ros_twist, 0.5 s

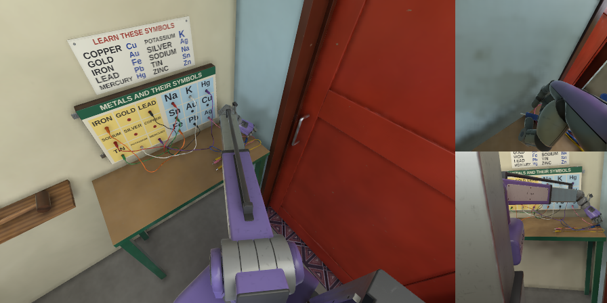R 583 -599 29, 25 -36 -90, -89 -44 -7, 8, tips 18 29 104, 18 67 106, 6 36 87, -9 31 78, -18 32 70. Base. Camera 13 115 855, 48 -46 -74, -69 -72 0

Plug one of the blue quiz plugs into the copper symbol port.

twist: {linear: {x: -0.005, y: -0.004, z: -0.051}, angular: {x: 0.00, y: 0.00, z: 0.00}}
gripper: {position: 0.007}
thumb: {thumb_x: 0.000, thumb_y: 0.000, thumb_z: 0.000}
index: {index_x: 0.000, index_y: 0.000, index_z: 0.000}
middle: {middle_x: 0.000, middle_y: 0.000, middle_z: 0.000}
ring: {ring_x: 0.000, ring_y: 0.000, ring_z: 0.000}
little: {little_x: 0.000, little_y: 0.000, little_z: 0.000}
cmd_vel: {linear: {x: 0.000, y: 0.000}, angular: {z: 0.000}}
